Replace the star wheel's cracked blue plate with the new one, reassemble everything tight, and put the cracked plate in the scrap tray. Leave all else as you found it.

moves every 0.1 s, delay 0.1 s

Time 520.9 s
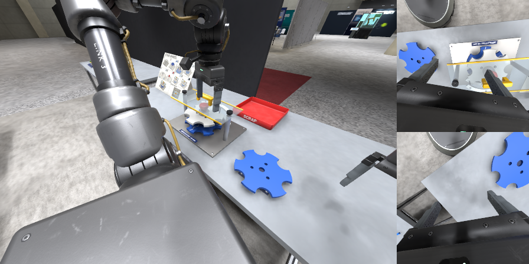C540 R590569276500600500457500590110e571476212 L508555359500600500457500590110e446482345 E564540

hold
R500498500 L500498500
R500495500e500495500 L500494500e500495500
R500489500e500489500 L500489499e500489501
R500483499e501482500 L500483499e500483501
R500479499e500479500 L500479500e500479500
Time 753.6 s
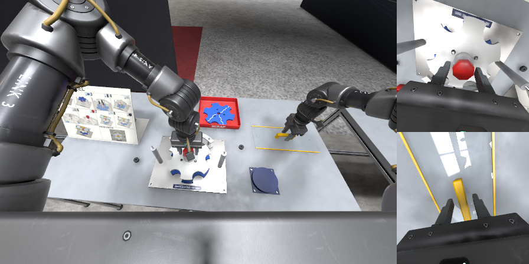C554 R623654355500600500492500400045e633552304 L490627315500600500402500482057e445517326 E500554

L500500500500438500500
L500500500500437500500e494506503
L500500500500437500500
L500500500500436500500
L500500500501437500500e497505502
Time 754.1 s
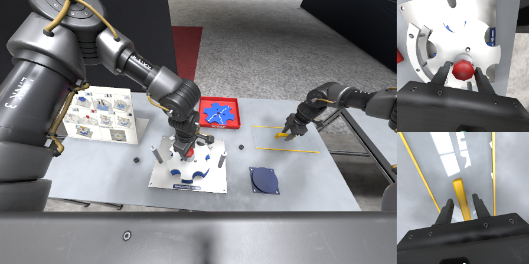C554 R623654356500600500492500400045e633552304 L490627315500600499472499404057e443520327 E500554

L500500500501436500500
L500500499500437500500
L499500500500436500500e496506502
L500500500500436500500
L500500500500437500500
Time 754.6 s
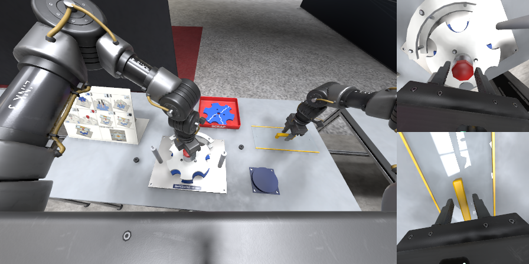C554 R623654356500600500492500400045e633552304 L490627315500600500575500433057e441523328 E500554

L500500500500437500500e496506502
L499500500500437500500
L499500500500436500500
L500500499500437500500e499505501
L500500499500437500500
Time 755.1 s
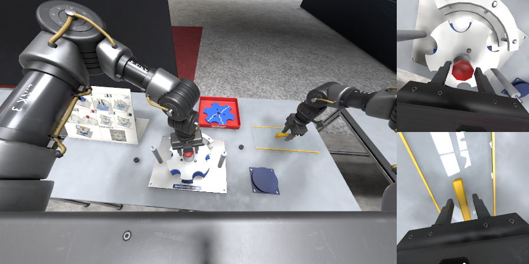C554 R623654355500600500492500400045e633552304 L490627315500600500593500538057e439527329 E500554

L500500500500436500500
L500500500500436500500
L500500500500437500500e499504501
L500500500500437500500
L500500500500436500500
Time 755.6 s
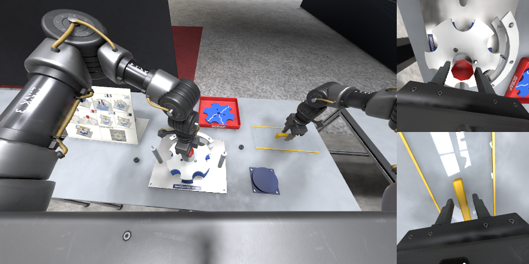C554 R623654355500600500492500400045e633552304 L490627315500600500507500600057e438529330 E500554

L500500500499436500500
L499500500499436500500e497506501
L500500500500446500500
L500500499500470500500
L500500499500489500500
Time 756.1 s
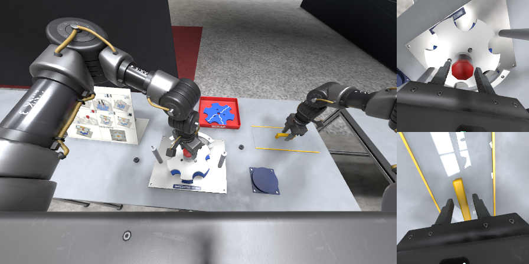C554 R623654355500600500492500400045e633552304 L490627315500600500423500564057e437533331 E500554

hold
hold
L500499500500501500460
L500499500500501500460
L500500500500500500460
L500500500500500500490
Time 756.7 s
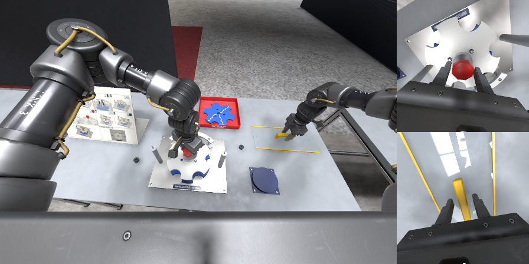C554 R623654356500600500492500400045e633552304 L490627315500600500423500563047e437533331 E500554

L500500500500502500490
L500500500500520500490
L500500500500544500500e502494499
L500500500500559500500
L500500500500563500500
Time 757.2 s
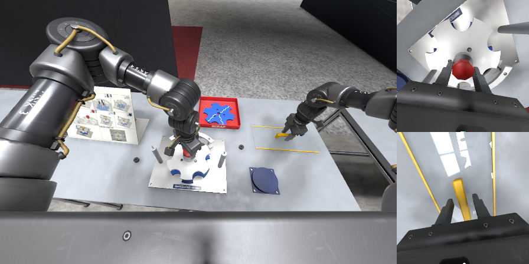C554 R623654356500600500492500400045e633552304 L490627315500600500453500588046e438531330 E500554

L499500500500563500500e504493498
L499500500500563500500
L499500501500564500500
L499500501500564500500e504493498
L500500501500563500500
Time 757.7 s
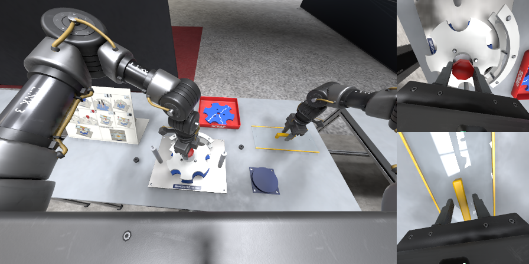C554 R623654356500600500492500400045e633552304 L490627315500600500559500581046e439528330 E500554

L500500501500563500500
L500500501500563500500
L500500501500564500500e503492498
L500500501500564500500
L500500501500563500500
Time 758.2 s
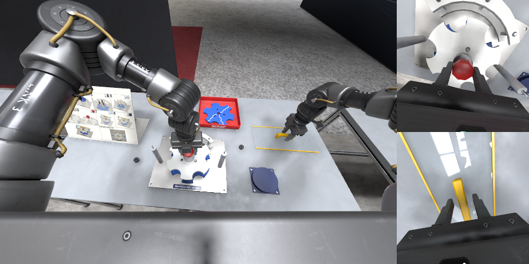C554 R623654356500600500492500400045e633552304 L490627315500600500598500482046e440524329 E500554

L500500501500564500500e504493498
L501500501500563500500
L501501501500564500500
L501501501500564500500e504494498
L501501501500564500500
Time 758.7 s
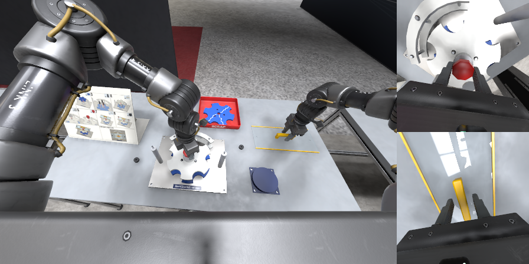C554 R623654356500600500492500400045e633552304 L490627315500600500527500404046e442522328 E500554

L501501501500564500500e506492497
L501501500500563500500
L501501500500564500500
L501501500500563500500
L501501500500563500500e506492497
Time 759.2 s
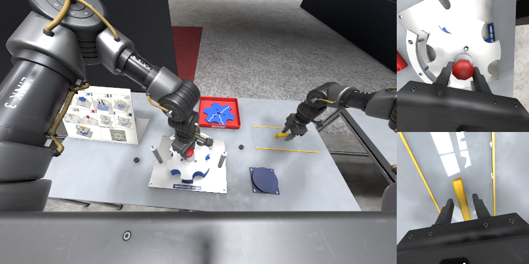C554 R623654356500600500492500400045e633552304 L490627315500600500425500434046e444518327 E500554

L501501500500564500500
L501501500500562500500
L500501500500544500500
L500500500500519500500
hold
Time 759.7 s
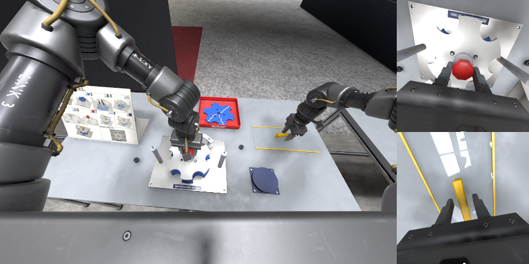C554 R623654356500600500492500400045e633552304 L490627315500600500402500522046e446516326 E500554

hold
L500500500500500500511
hold
hold
hold
L500500500500498500500
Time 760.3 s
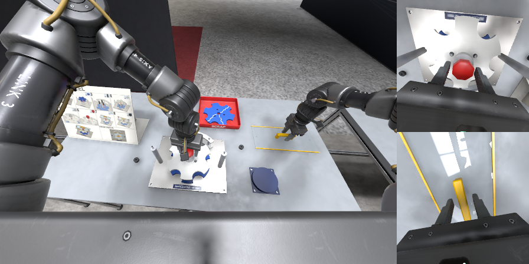C554 R623654356500600500492500400045e633552304 L490628315500600500403500523057e446516326 E500554

L500500499500480500500
L500500499500456500500e498503501
L499500500500441500500
L500500500500437500500
L500500500500436500500e496506503
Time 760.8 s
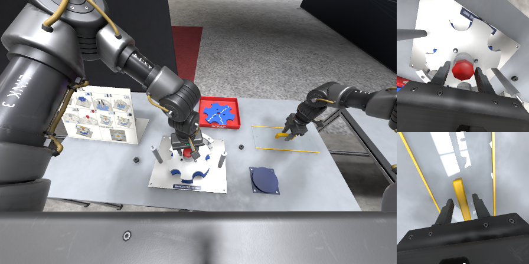C554 R623654356500600500492500400045e633552304 L490627315500600500408500461057e444518327 E500554

L500500500500437500500
L500500500500436500500
L500501500500436500500e497507502
L500500500500437500500
L500500500500437500500
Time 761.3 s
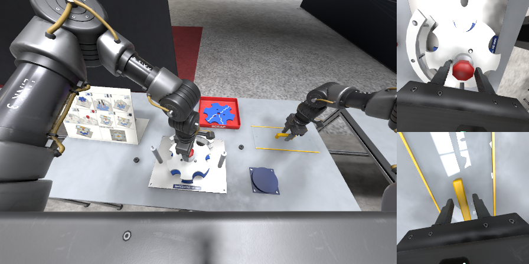C554 R623654355500600500492500400045e633552304 L490628315500600500494500400057e442521328 E500554

L500500499500436500500
L499500500501436500500e497506502
L499500500501437500500
L500500500500437500500e498504501
L500500499499437500500
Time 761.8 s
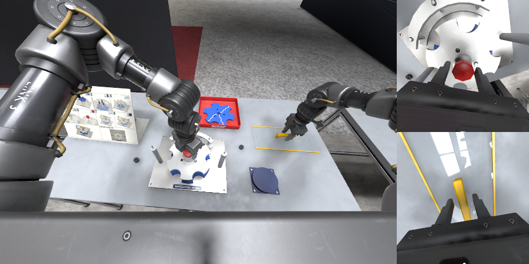C554 R623654356500600500492500400045e633552304 L490628315500600500587500452057e440525329 E500554

L500499500500436500500
L500500500500437500500
L500500500500437500500e499505501
L500500500500437500500
L500500500500436500500
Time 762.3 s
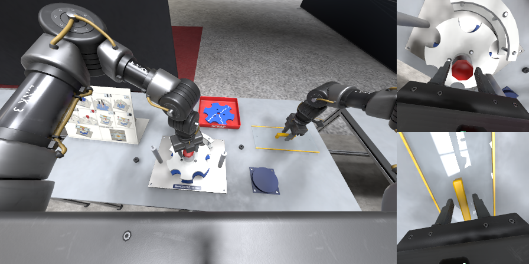C554 R623654355500600500492500400045e633551304 L490627315500600500582500557057e439527329 E500554

L500500499500436500500e497506502
L500500500500437500500
L499500500500436500500
L500500500500437500500e499506501
L500500500500437500500
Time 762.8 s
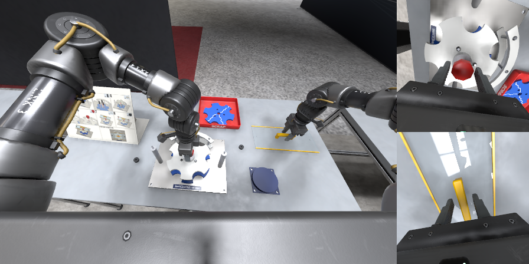C554 R623654356500600500492500400045e633552304 L490627315500600500483500599057e438531330 E500554

L500500499499439500500
L500500499499456500500
L499500500500481500500
Le502496499
hold
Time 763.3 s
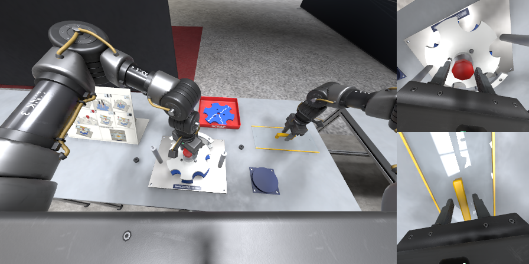C554 R623654355500600500492500400045e633552304 L490628315500600500422500563057e437533331 E500554

hold
L500499500500500500500
L500500500500500500460
L500500500500500500460
L500500500500500500460
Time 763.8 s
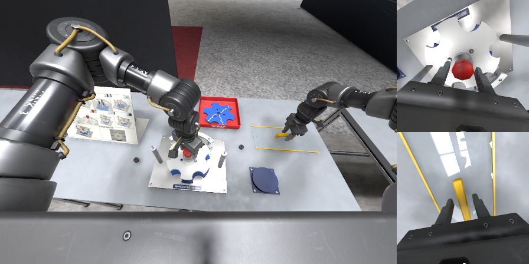C554 R623654355500600500492500400045e633552304 L490627315500600500422500563047e437532330 E500554

L500500500500500500460
L500500500500500500490
L500500500500500500490
L500500500500509500490
L500500500500532500500
L500500500500553500500
